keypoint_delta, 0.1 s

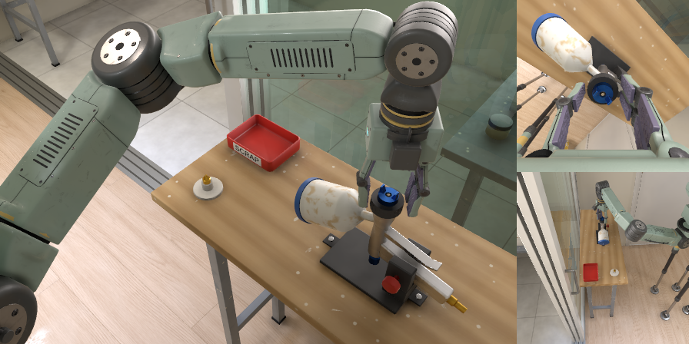R 161 529 458, 0 100 0, 99 0 -10, 55. Base. Camera 714, -3 72 70, 100 5 0

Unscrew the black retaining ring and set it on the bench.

R500500500514501536485501463 B500500500
